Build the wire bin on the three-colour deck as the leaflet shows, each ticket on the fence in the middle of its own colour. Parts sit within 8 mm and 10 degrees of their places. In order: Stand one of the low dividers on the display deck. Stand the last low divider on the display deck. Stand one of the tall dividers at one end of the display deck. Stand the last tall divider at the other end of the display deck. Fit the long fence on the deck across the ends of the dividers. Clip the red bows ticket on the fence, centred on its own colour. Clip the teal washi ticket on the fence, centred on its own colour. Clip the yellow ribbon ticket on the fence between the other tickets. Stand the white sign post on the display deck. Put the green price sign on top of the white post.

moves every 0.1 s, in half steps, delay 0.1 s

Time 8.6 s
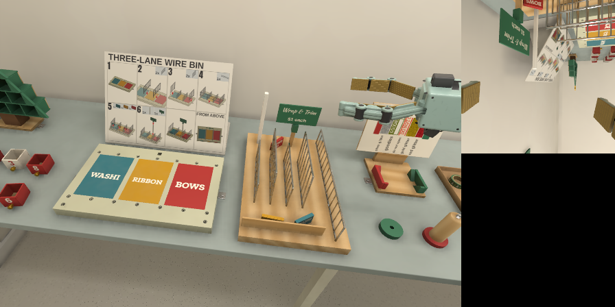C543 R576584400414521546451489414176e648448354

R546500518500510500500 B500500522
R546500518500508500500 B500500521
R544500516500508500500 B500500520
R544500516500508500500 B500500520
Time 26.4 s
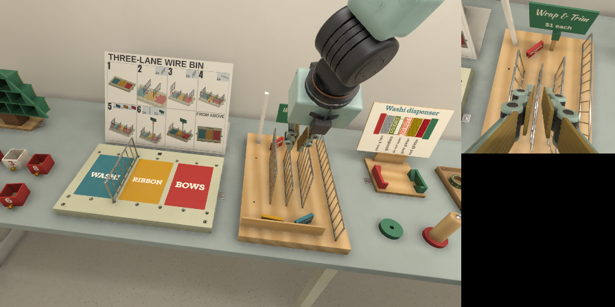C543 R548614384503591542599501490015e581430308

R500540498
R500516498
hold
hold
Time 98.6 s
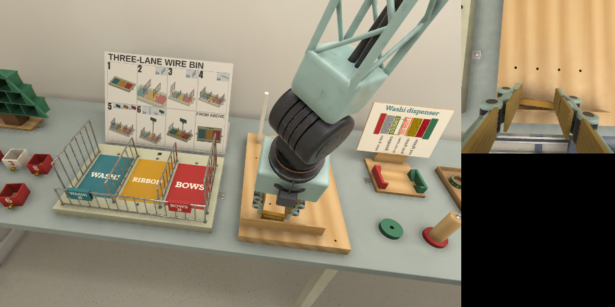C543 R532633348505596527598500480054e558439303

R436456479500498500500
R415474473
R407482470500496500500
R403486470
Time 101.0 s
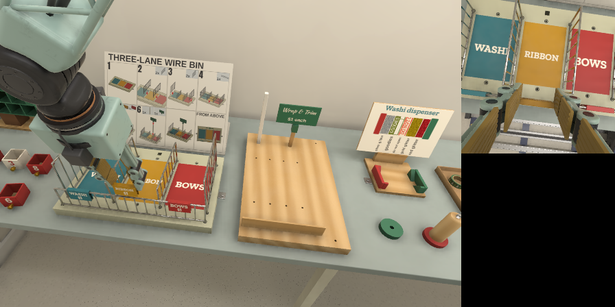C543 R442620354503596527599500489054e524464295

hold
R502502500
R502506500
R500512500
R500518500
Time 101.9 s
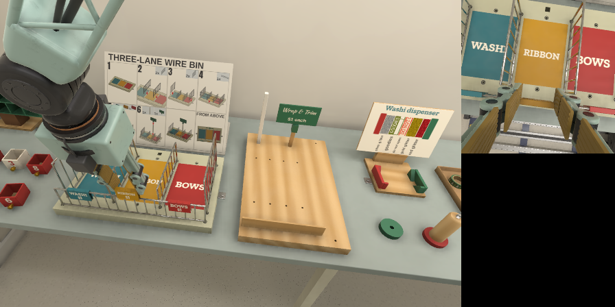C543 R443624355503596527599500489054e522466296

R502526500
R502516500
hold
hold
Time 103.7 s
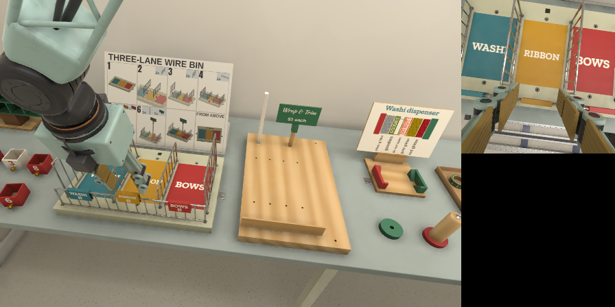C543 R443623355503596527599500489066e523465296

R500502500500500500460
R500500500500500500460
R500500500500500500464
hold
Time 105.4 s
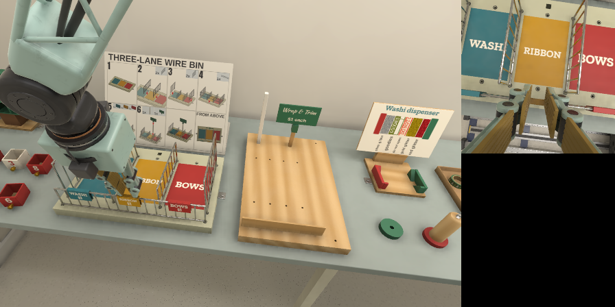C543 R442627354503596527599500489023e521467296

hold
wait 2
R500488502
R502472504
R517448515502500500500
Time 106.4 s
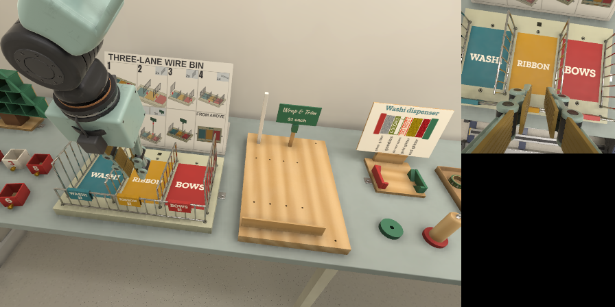C543 R450614360502596529599501489024e530458297

R580468565504502498500
R580474565504502498500
R582476565504500496500
R582476567506500497500
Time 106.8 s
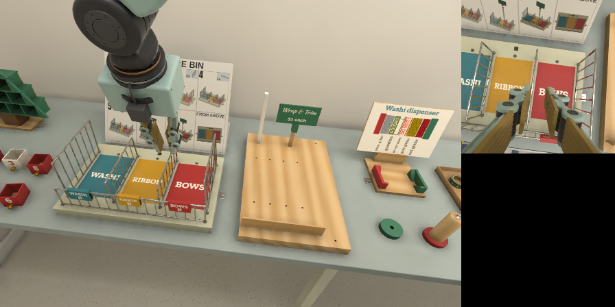C543 R467607375502595531599501489023e542450302

R580476567
R582474565506502496500
R580476567
R580478565506500497500
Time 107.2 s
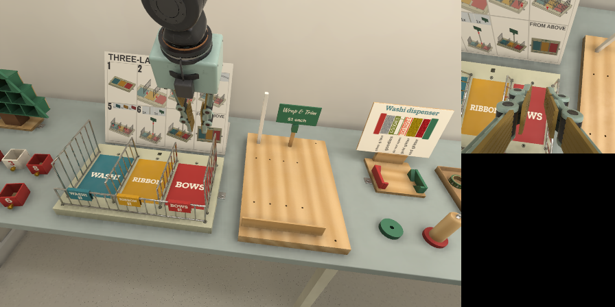C543 R485601390502594534599501489024e554444308

R582476567506500497500
R582474565506502497500
R582476567506502497500
R582476567506500497500
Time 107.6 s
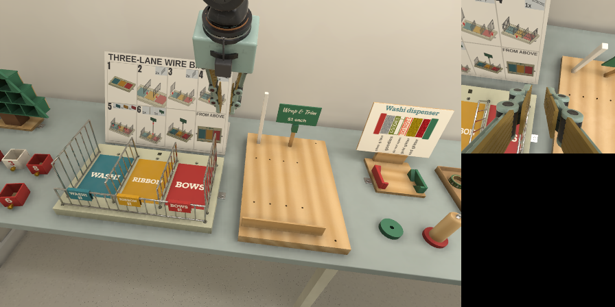C543 R502596404503593537599501489024e565440312

R580476567506500497500
R580482565506502497500
R576494562506502497500
R563512551506500497500
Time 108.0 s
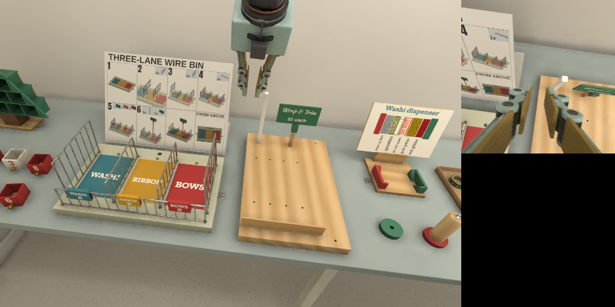C543 R520591419503592539599501489024e576437317

R547528538
R526534522
R509530507
R498518500
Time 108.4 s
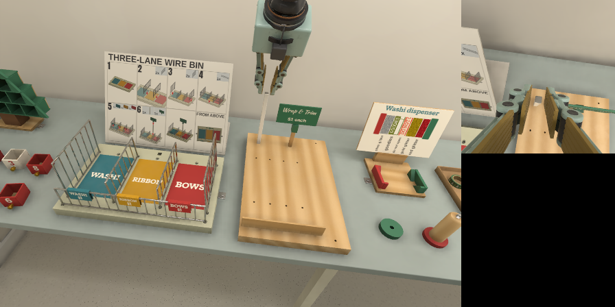C543 R531596428503591541599501490024e580439323

hold
hold
hold
R500510500
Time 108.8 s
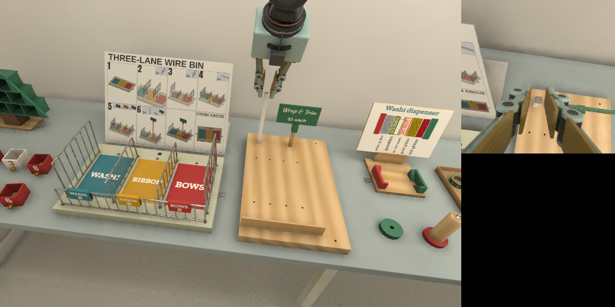C543 R531598428504591542599500490024e578440324

R502522500
R502534500502502500500
R500540500
R498534500
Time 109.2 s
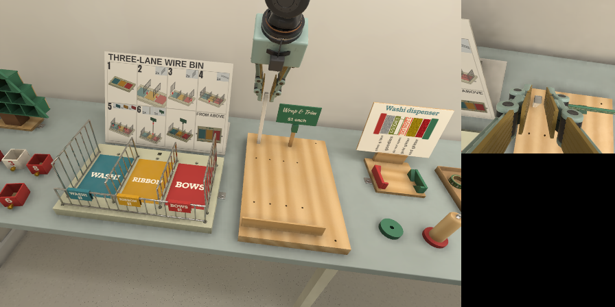C543 R531602428504591542599500489024e577442326

R500524500
hold
R500504500
hold
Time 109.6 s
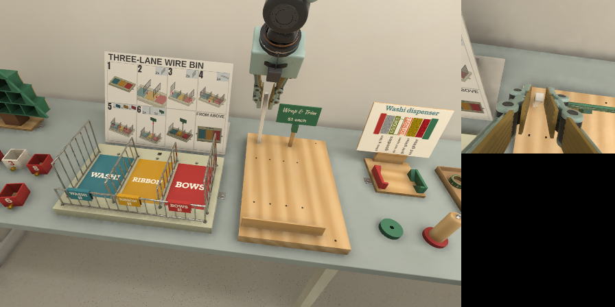C543 R531608428505590542599500489024e575444328

R500500500500500500476
hold
hold
hold
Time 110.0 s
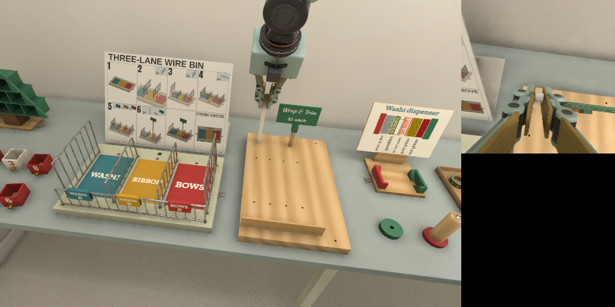C543 R531608428505590542599500489011e575444329

hold
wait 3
R500488500
R500472500
R500450498
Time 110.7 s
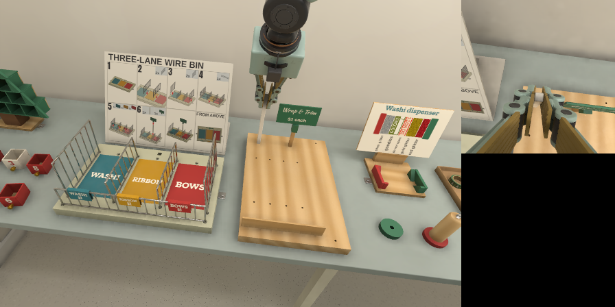C543 R531607428504590542599500489010e575444328

R498434498
R492414495
R483408489498500498500
R462420475
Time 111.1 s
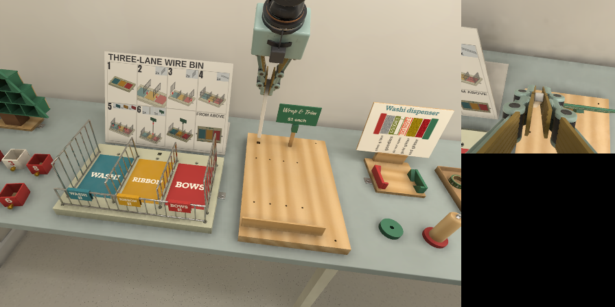C543 R530593427504590543599501489010e580437321

R441444465
R422478457
R408502456
R400514462
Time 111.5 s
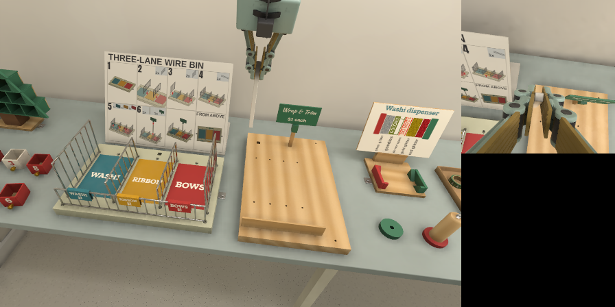C543 R519580420505591542599500488010e577434313

R397514471
R396512479
R396514485
R397514489
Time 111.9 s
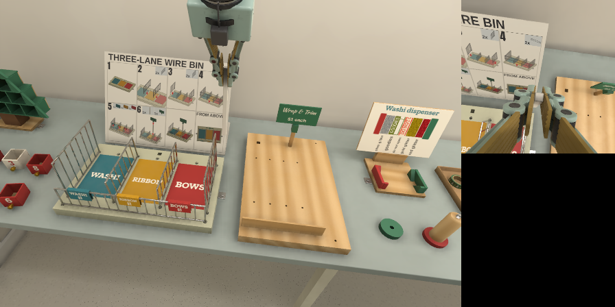C543 R497583413506591542599499488010e564440312

R393514491
R393514493
R395516495
R397520495
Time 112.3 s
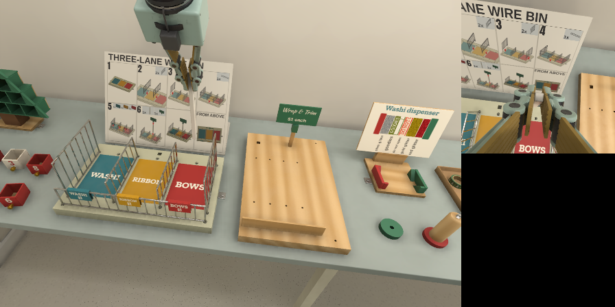C543 R474586410507591541599498488010e549450313

R401528494
R417544495
R440556497
R468550501
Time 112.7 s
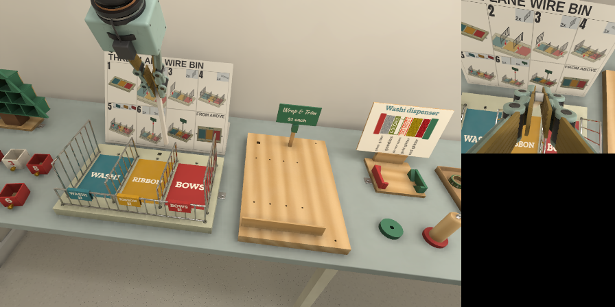C543 R453592409507591541599498488010e535463315

R490534501
R502514502
R504506500500498502500
hold
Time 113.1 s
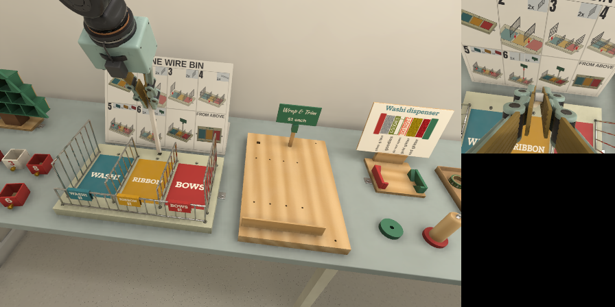C543 R448600409505591542599500489010e531468316

hold
R500500502
R498504502
R498510502
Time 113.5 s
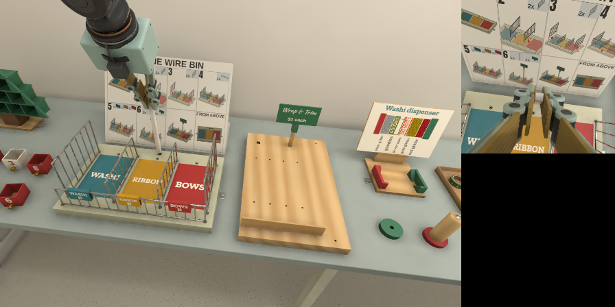C543 R448600409505591542599500489010e531468316

R500518500
R502522500
R500524500
R500524500
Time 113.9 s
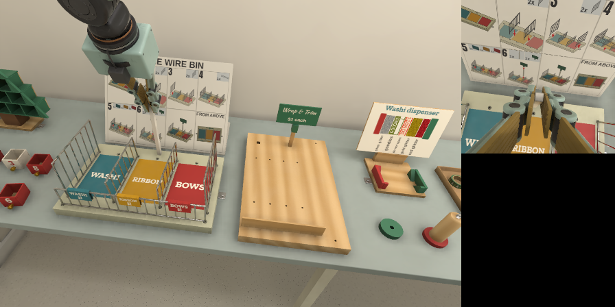C543 R448604409505591542599500489010e530469317

R500524500
hold
R500502500
hold
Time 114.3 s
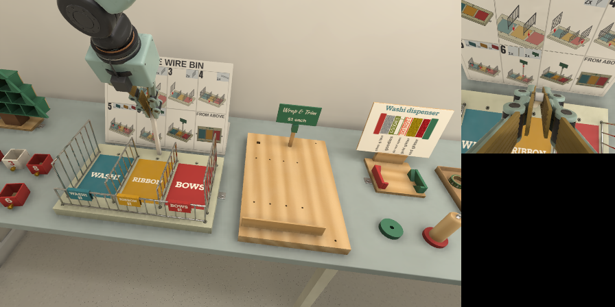C543 R448608409505590542599500489010e529471317

hold
R500502500500500500513
hold
hold
hold
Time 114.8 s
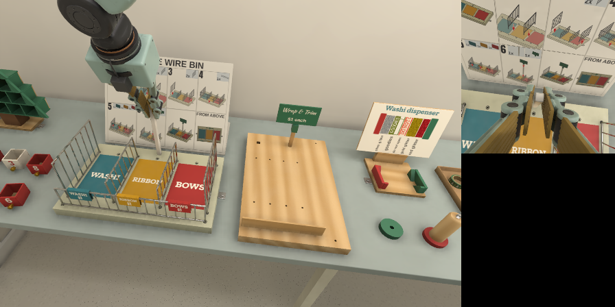C543 R448608409505590542599500489021e529471317

hold
hold
R500486500
R500468500
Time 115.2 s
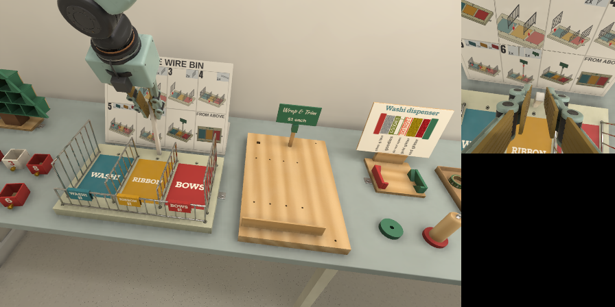C543 R448608409505590542599500489024e529471317

R502440500
R504420502500500500540
R524416504498500500540
R547426506498500500540
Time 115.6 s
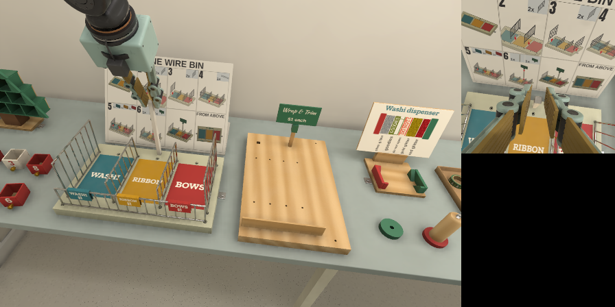C543 R449596409504590543599500489024e532466315

R577458511500500500540
R597486512500502498540
R608504517500502498540
R608506517498500498540
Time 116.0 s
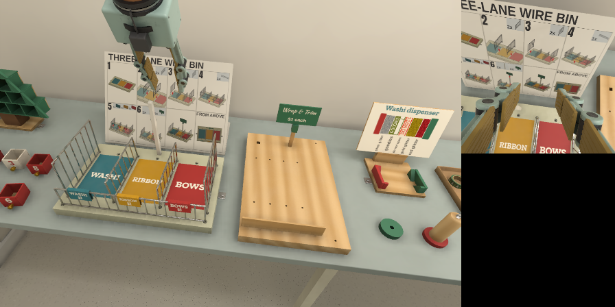C543 R464586411504590543599501489069e545454314

R608508515498500498540
R608508515498502498540
R608508515500502498532
R610506517
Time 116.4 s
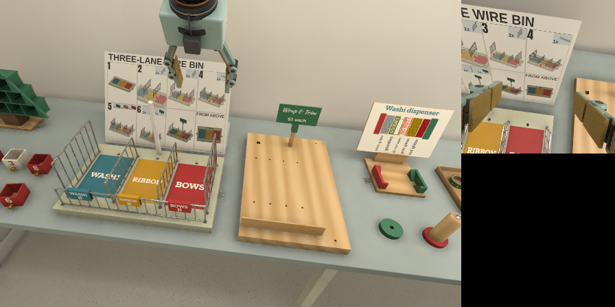C543 R487588415503590542599501490127e558445315

R608506515
R606508515
R608508515498502496500
R608508515
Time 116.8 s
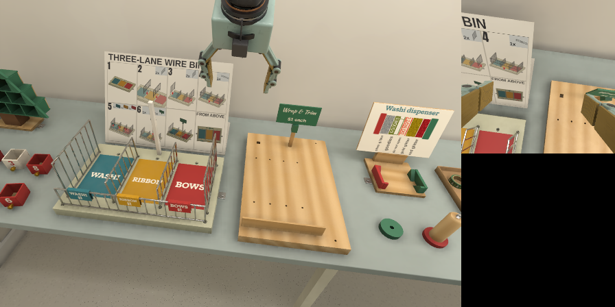C543 R511590418503590543599502490144e571438316

R608508515
R608508517
R608506517
R604508515
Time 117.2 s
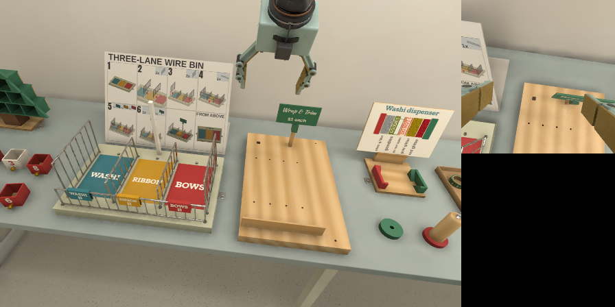C543 R535591422503591542599501490144e583434318

R589512512
R573518510
R547534506
R526546504
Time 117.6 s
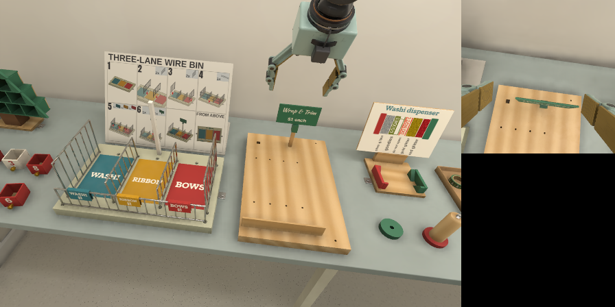C543 R555594425503591542599501490144e593432320

R510546503
R504534502
R500518498
hold
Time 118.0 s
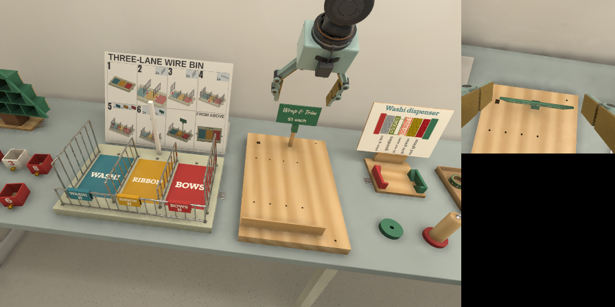C543 R558603426504591542599500489144e592435325

hold
hold
R500512502
R500524500
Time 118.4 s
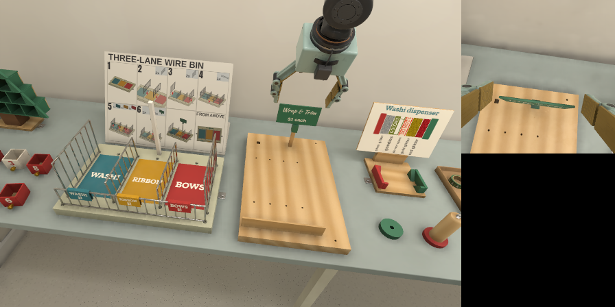C543 R558604426505591542599500489144e591435326

R500538500
R500544500
R500540500
R500528500
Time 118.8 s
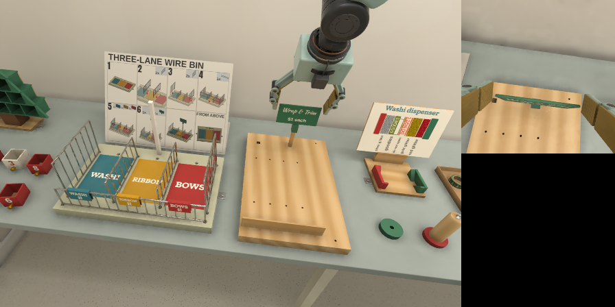C543 R558611426505591542599500489144e589439330

R500512498
hold
hold
R500500500500500500475
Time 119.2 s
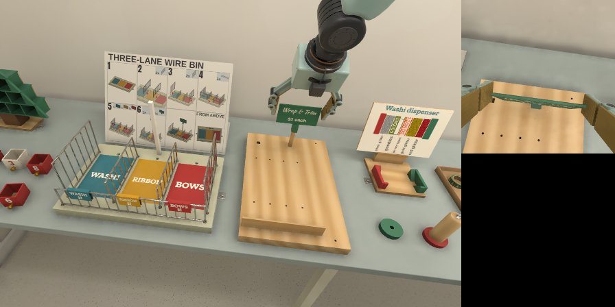C543 R558615426505591542599500489144e587441332

hold
R500500500
hold
hold
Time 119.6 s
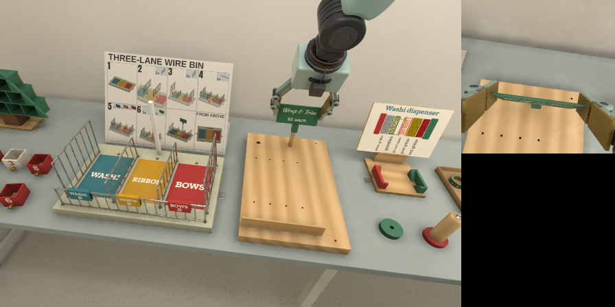C543 R558615426505591542599500489129e587441332

hold
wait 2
R500486500
R500472500
R500454500
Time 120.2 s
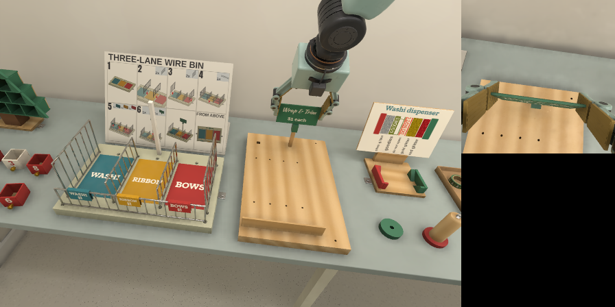C543 R558614426505591542599500489128e588441332

R500440500
R490426497
R472424496
R441442493
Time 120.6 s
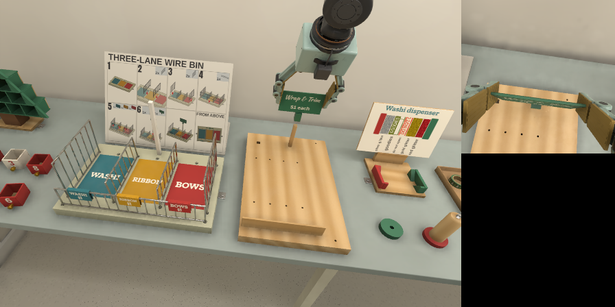C543 R558601426504590542599500489128e592434324

R415460489
R401472488
R398476487
R396476487
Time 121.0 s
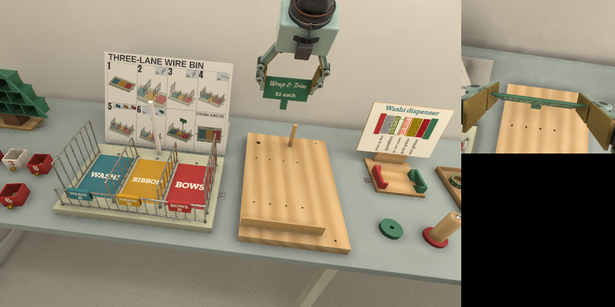C543 R541591423506591542599499488128e586433318

R398476487
R398476487
R398478487
R398476487
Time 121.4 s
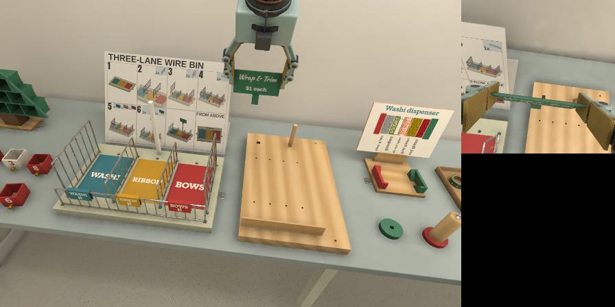C543 R519586420506591542599499488128e575436315

R398476487
R399476489
R398476487
R398476487
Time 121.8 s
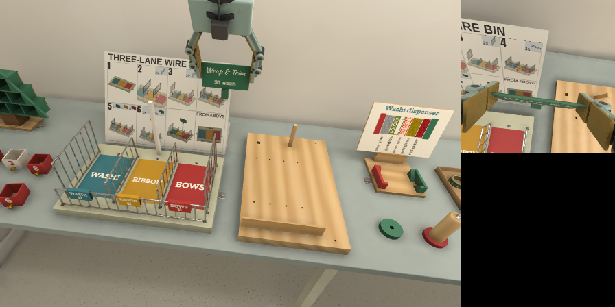C543 R497580417506591542599499488128e565441313

R398478487
R398476487
R398476487
R401478488
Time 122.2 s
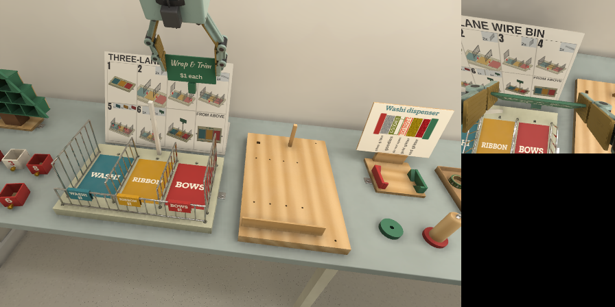C543 R474575413506591541599499488128e553447312

R405480490
R423490491
R443502493
R464524497
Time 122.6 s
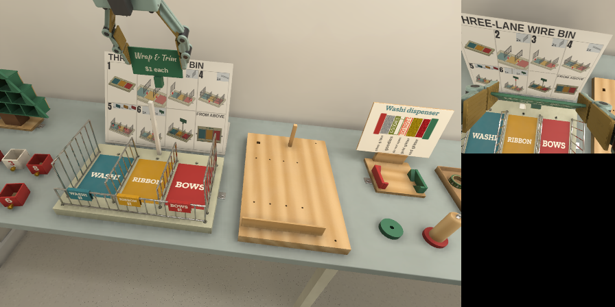C543 R454571410506591541599498488128e541456312

R478542498
R490544499
R498532500
R502516500
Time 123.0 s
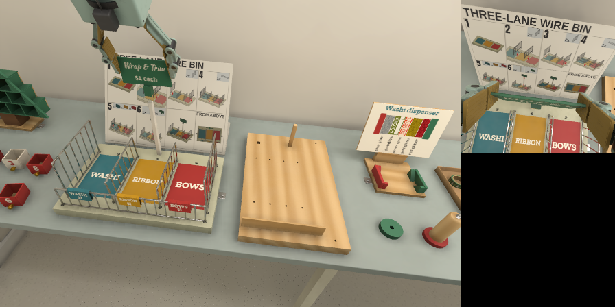C543 R448578410505590542599499489128e536461313

hold
hold
hold
hold
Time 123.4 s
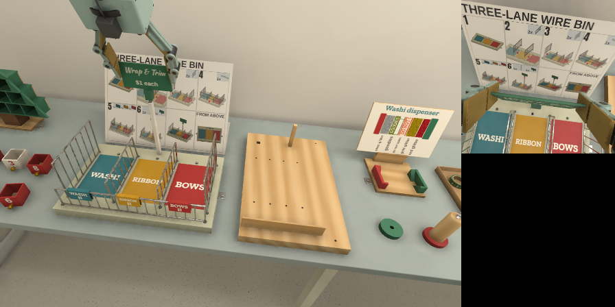C543 R449580409505591542599500489128e536461313

R500504500502500500500
R500512500
R500518500
R500522500
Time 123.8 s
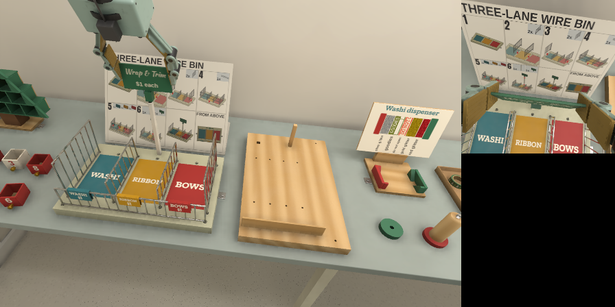C543 R449582410505590543599500489128e536461313

R500522500
R500526500500500502500
R500528500
R500518500
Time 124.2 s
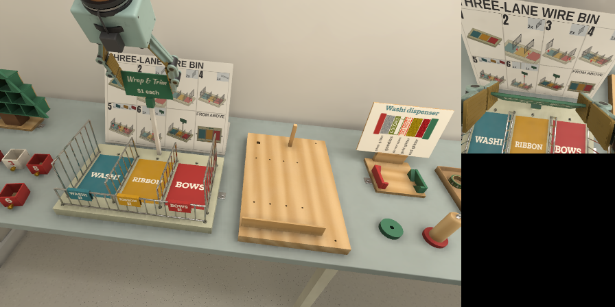C543 R449587410504590543599500489128e535463314

hold
hold
R500500500
R500500500500500500516
hold
